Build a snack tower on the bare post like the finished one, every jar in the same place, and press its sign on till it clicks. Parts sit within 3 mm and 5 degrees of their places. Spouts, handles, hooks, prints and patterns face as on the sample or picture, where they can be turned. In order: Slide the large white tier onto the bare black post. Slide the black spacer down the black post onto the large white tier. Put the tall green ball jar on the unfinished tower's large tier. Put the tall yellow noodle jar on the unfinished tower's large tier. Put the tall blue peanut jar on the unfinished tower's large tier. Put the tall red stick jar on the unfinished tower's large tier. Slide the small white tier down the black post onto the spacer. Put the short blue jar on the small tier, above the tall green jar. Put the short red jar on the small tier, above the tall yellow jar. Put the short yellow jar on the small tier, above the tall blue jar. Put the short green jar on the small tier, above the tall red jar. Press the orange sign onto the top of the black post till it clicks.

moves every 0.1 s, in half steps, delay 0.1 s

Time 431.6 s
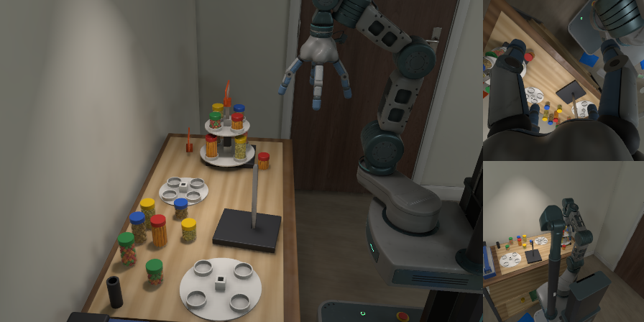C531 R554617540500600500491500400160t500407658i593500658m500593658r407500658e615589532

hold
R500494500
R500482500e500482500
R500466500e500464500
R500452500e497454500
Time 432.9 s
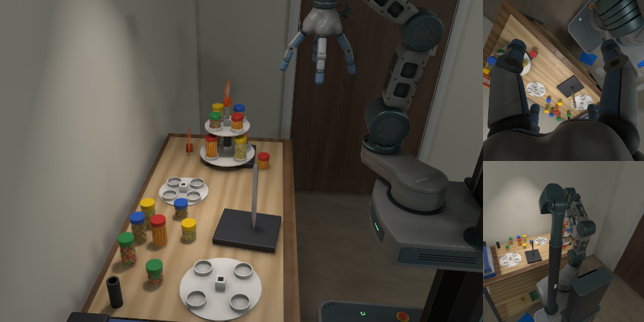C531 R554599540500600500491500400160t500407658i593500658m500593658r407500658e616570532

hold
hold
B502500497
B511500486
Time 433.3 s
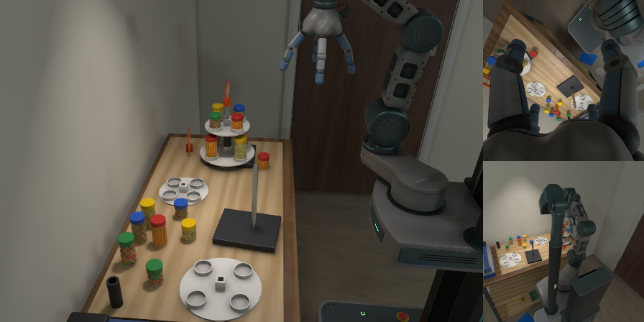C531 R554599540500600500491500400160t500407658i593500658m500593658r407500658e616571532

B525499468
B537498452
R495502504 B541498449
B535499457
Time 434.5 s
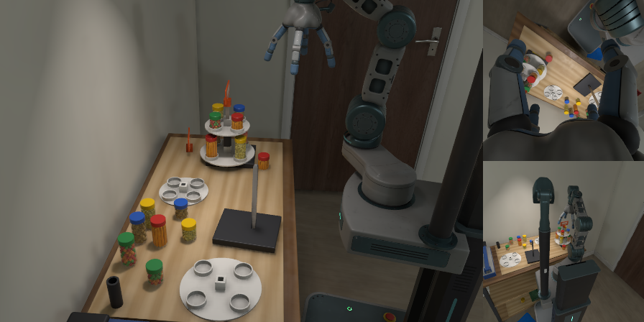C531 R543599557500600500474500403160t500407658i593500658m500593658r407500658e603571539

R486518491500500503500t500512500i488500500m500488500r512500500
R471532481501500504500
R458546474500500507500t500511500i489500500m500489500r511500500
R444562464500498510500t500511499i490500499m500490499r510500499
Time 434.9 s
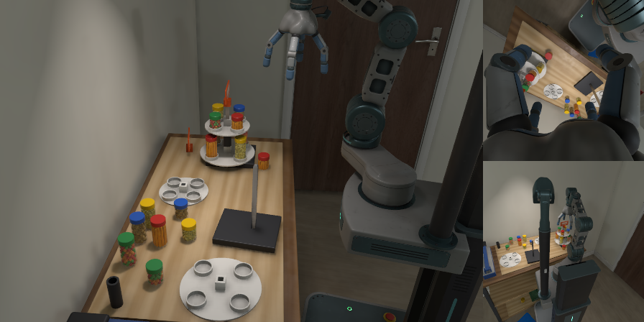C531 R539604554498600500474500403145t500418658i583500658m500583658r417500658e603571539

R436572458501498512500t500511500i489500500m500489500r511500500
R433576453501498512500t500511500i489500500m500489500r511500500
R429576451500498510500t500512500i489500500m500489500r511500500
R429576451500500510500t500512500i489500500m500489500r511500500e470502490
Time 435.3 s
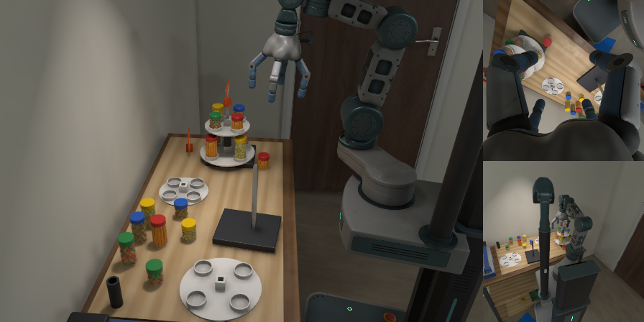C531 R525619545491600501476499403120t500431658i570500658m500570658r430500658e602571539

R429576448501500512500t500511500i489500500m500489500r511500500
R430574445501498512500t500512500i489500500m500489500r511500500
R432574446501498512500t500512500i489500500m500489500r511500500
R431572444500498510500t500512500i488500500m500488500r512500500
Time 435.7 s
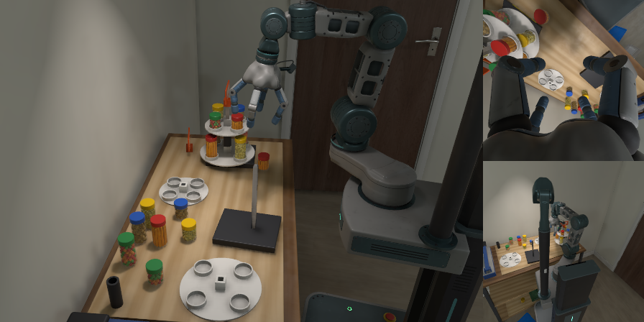C531 R510635535484599501476497403092t500446658i558500658m500558658r442500658e594571537

R430570440502500509500t500505500i488500500m500488500r512500500
R431568437500500507500t500505500i489500500m500489500r511500500
R432566431499498506500t500504500i494500500m500494500r506500500
R434560424t500506499i492500498m500492498r508500498
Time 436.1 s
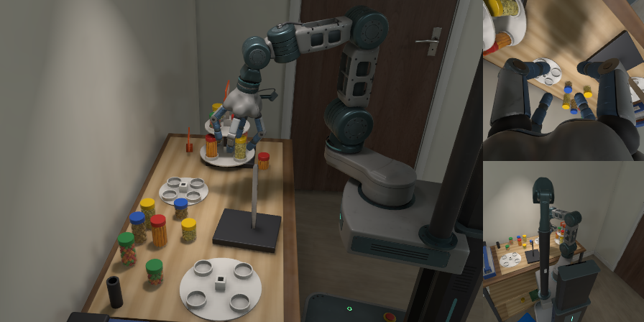C531 R496650522480598502477497403070t500455658i545500658m500545658r455500658e580570534

R437552418t500518494i475500491m500475491r525500491
R441544410502500499500t500500499i499500500m500499500r501500500
R447534402501500494500t500495502
R462522394500498490500t500491503
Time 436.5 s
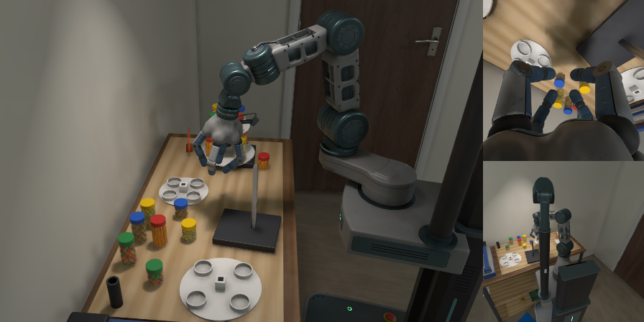C531 R483661504481598502477498403048t500464655i532500655m500532655r468500655e562571525

R477512388500498487500
R494506388501498484500t500499500
R508506387503496483500
R525514392503494488500i501500500m500501500r499500500
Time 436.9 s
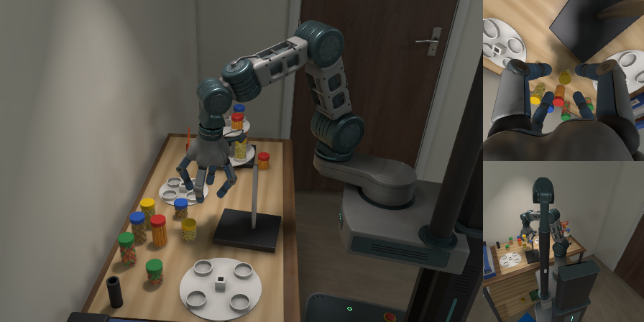C531 R479663481491600503479501402063t500458657i541500658m500541658r459500658e548575511

R539526399503492490500
R555538410502490493500
R564546418501488494500
R568554427498488497500
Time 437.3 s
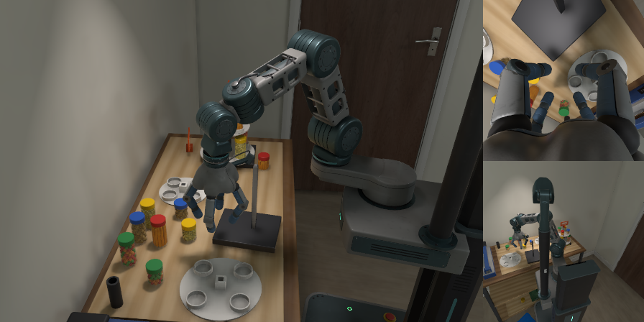C531 R489670460498600505485505401064t500458657i542500658m500542658r458500658e543577498

R567556436495490496500
R559552449493492498500
R547546463493496498500
R531536477
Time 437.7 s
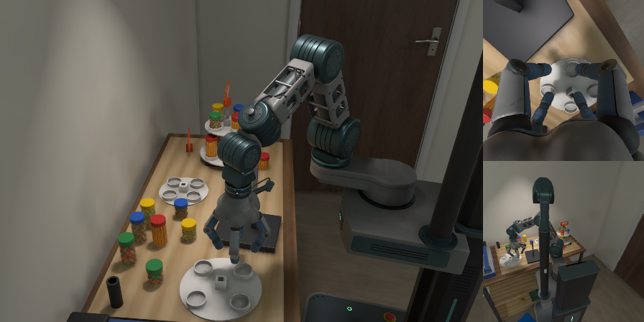C531 R502681447499600502492502400064t500458657i542500658m500542658r458500658e544578491

R514524489497498500500
R506512495
hold
hold
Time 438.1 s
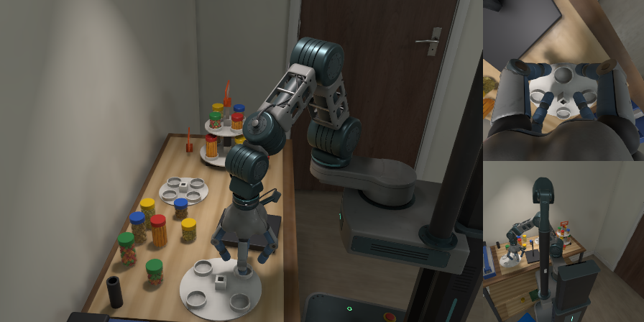C531 R505686445500600500493500400064t500458657i542500658m500542658r458500658e544579489

hold
R498500501
R498504501
R498508501499500498500
R500510500
R498512501
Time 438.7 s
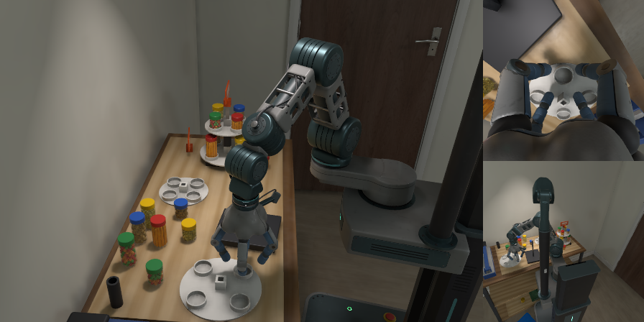C531 R505686445500600500493500400064t500458657i542500658m500542658r458500658e544579489

R500512500
R500510500
R500510500
R500512500
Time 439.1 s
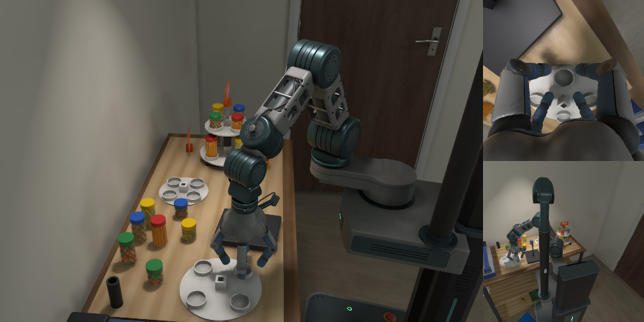C531 R505689445500600500492500400064t500458657i542500658m500542658r458500658e543580488

R500512500
R500512500
R500510500
R500510500
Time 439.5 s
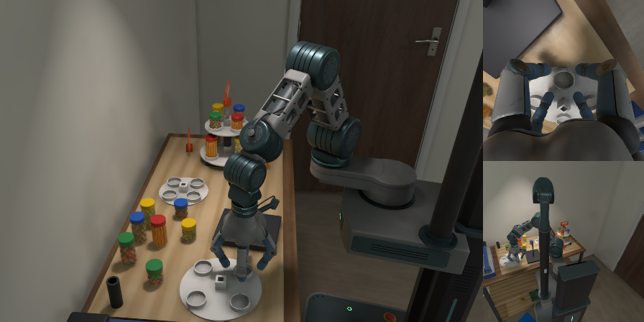C531 R505691445500600500493500400064t500458657i542500658m500542658r458500658e542581487

R500512500
R500512500e497510502
R500510500
R501510502
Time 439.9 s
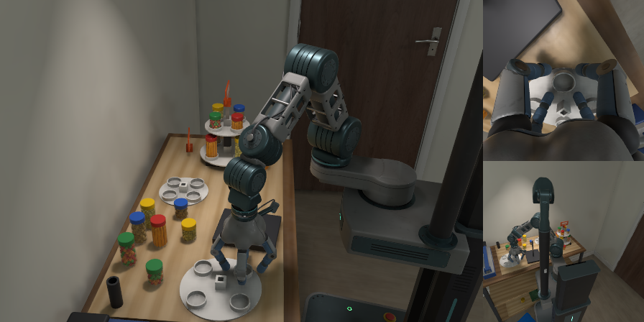C531 R505694444500600500493500400064t500458657i542500658m500542658r458500658e541582486

R500512500
R500512500
R501500502
hold
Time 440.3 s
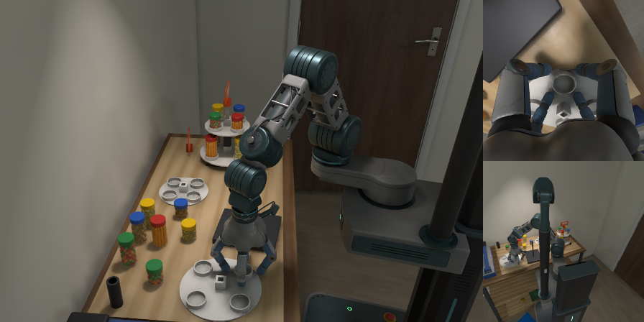C531 R505695445500600499493499400064t500458657i542500658m500542657r459500657e540583486

hold
R500500500
hold
hold
Rt500505500i495500500m500495500r505500500
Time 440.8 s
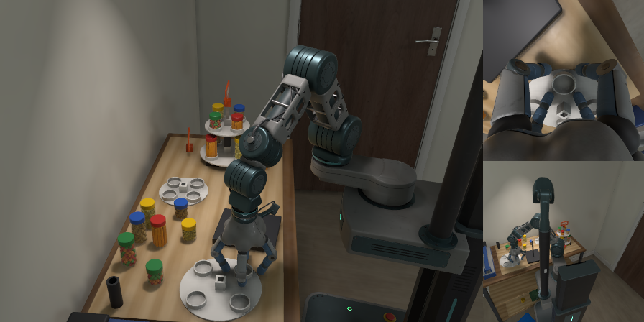C531 R505695445500600500493500400065t500458657i542500658m500542657r458500657e541583486

hold
Rt500505500i495500500m500495500
Rt500505500i495500500m500495500r505500500
Rt500505500i495500500m500495500r505500500
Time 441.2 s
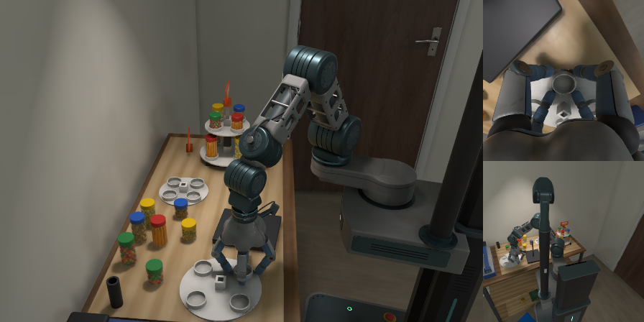C531 R505695445500600500493500400055t500463657i537500658m500537657r462500657e541583486

Rt500505500i495500500m500495500
Rt500505500i495500500m500495500r505500500
Rt500501500i498500500m500499500r505500500
Ri501500500r505500500
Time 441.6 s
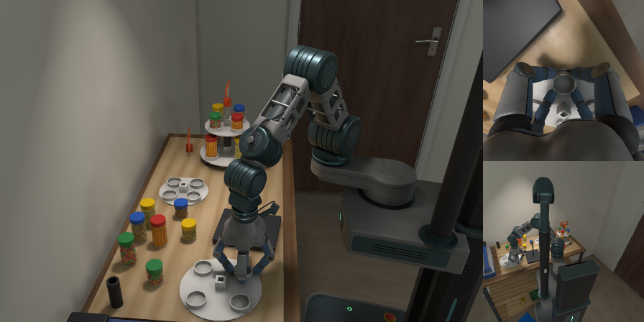C531 R505695445500600500492500400047t500467658i532500658m500534658r468500658e541583486

Rt500509497i488500496m500487496r511500496
Rt500518492i474500488m500474488r523500489
Rt500524488i463500480m500463480r534500480
Rt500522489
Rr533500482
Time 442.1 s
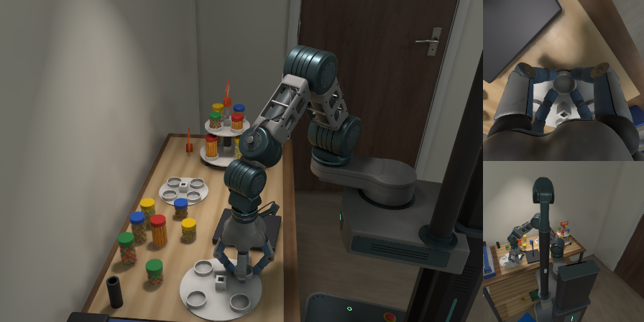C531 R505695445500600500493500400041t500471656i530500657m500532657r470500657e540583486

hold
hold
R500492500
R500484500
R500470500
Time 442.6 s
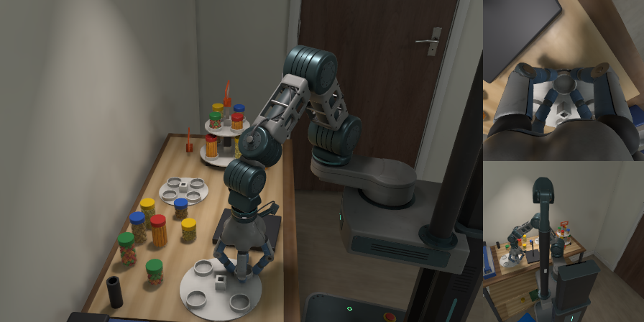C531 R505695445501600499492499400040t500472656i530500657m500532657r471500656e541583487

R501456502
R501436504
R500420507
R500406513
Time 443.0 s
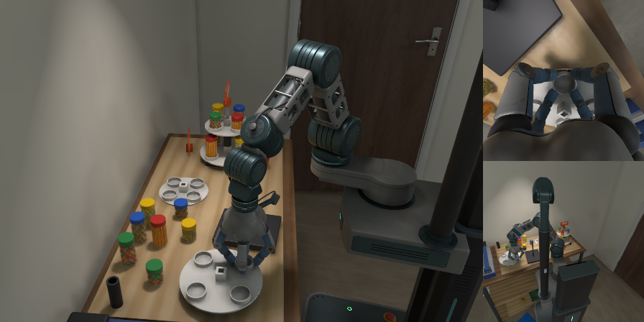C531 R505686445501600500493500400040t500472656i530500657m500532657r471500656e544580490

R500398520
R501394529
R505394534
R507396537498502501500t500520491i465501480r532501482
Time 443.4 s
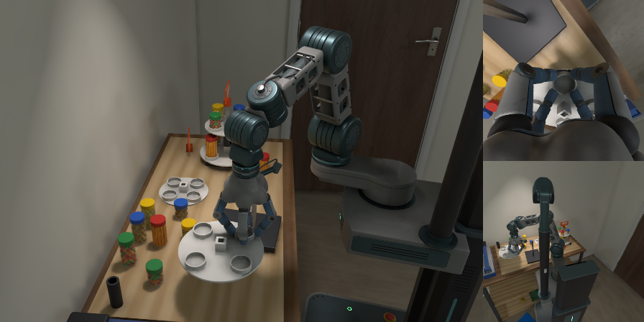C531 R505665449500600500493500400040t500472656i530500657m500532657r471500656e551574499

R511400542495502504500
R514406549494504505500
R518416554492504506500i465501480r532501482
R520432555495504506500i465501480m500464480r532501482
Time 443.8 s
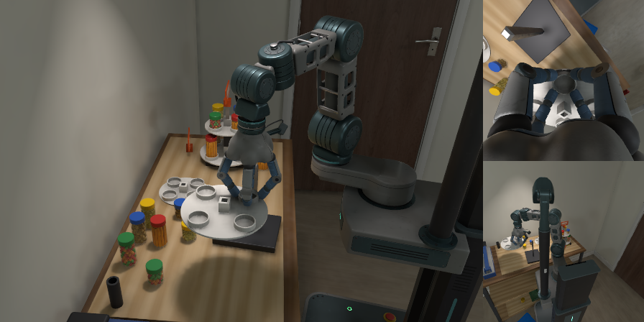C531 R507644458498600497491497400040t500472656i530500657m500532657r471500656e560571510

R523450555496506505500i465501480r532501482
R528466559498506501500i465502480r532502482
R535478564500506500500i465502480r532502482
R541492572503506498500i465502480r532502482
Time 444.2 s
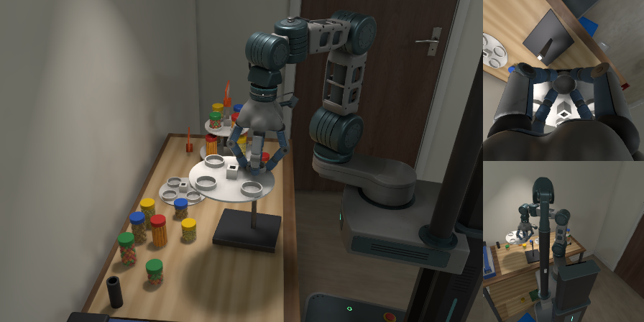C531 R512633470495600494487493401040t500472656i530500657m500532657r471500656e570570521

R546502576505506496500i465502480r532502482
R542508571505506494500i465502480r532502482
R538512561505506494500t500519491i465502480r532502482
R528516549505504496500i465502480r532502482
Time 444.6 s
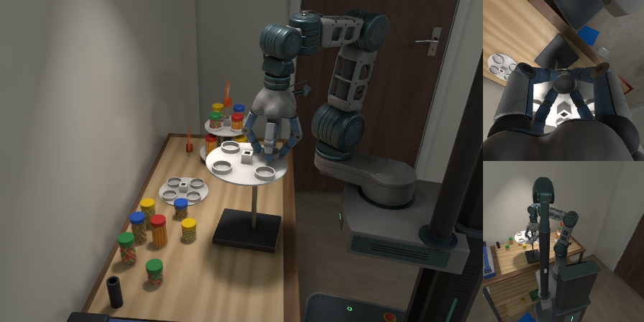C531 R521632485497600497483496402040t500472656i530500657m500532657r471500656e580571531

R522516533505502496500i465502480r532502482
R514512522503502498500i465502480m500463479r532502482
R507510512i465502480r532502482
R504506505i465502480r532502482
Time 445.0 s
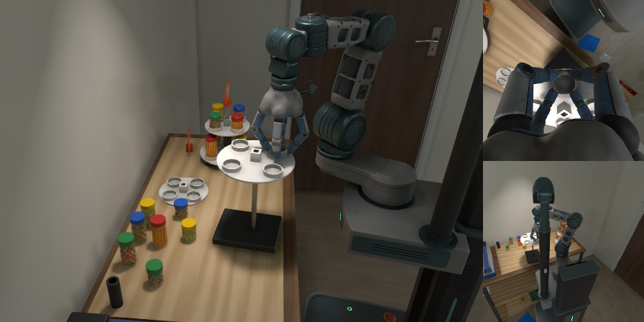C531 R526636493500600500480500402040t500472656i530500657m500532657r471500656e585572535

Ri465502480r532502482
Ri465502480r532502482
Ri465503480r532503482
Ri465503480r532503482
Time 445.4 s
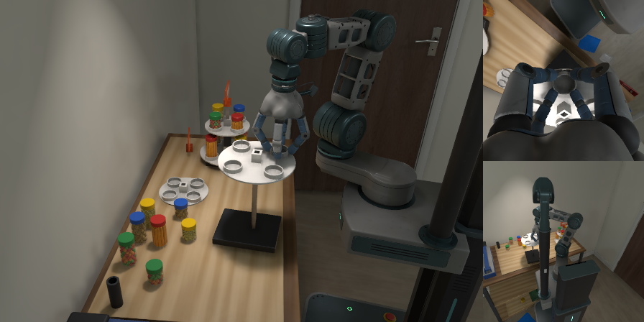C531 R527637494500600500480500402040t500472656i530500657m500532657r471500656e585572536

R497500500498500501500i465503480r532503482
R497502500496500501500i465503480r532503482
R499506498496500501500i465503480r532503482
R500508500i465503480r532503482
R500508500498500501500i465503480r532503482
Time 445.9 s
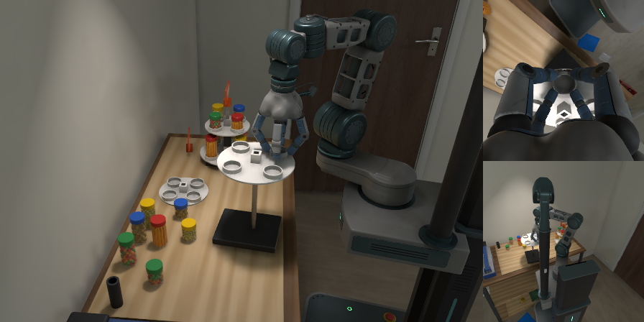C531 R526638493500600498480498402040t500472656i530500657m500532657r471500656e586572535

R498508501i465503480r532503482
R500508500498500501500i465503480r532503482
R500508500i465503480r532503482
R500508500t500519492i465503480r532503482
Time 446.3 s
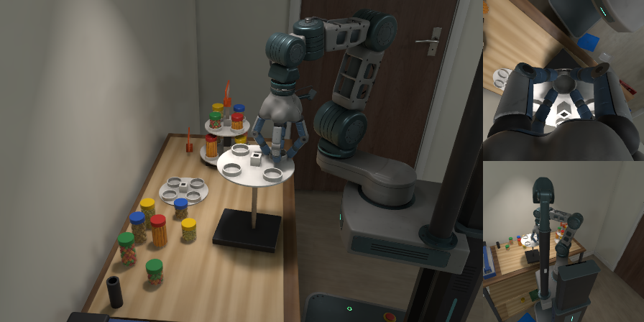C531 R526640493500600498480498402040t500472656i530500657m500532657r471500656e586572535

R500506500i465503480r532503482
R500504500i465503480r532503482
Ri465503480r532503483
Ri465503480r532503483
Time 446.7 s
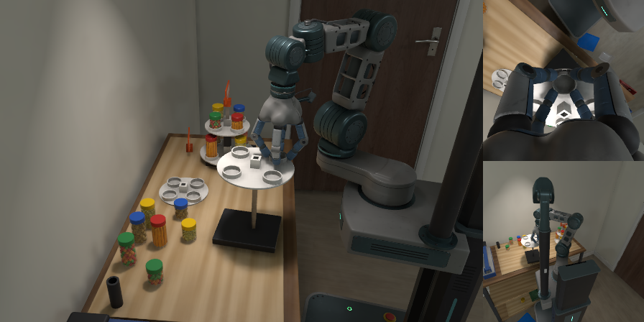C531 R526641493499600497480497402040t500472656i530500657m500532657r471500656e586572535

Ri465503480r532503482
R500500500i465503480r532503482
R501508502i465503480r532504482
R501520502i465503480r532504483
R501538502i465504480m499463479r532504483
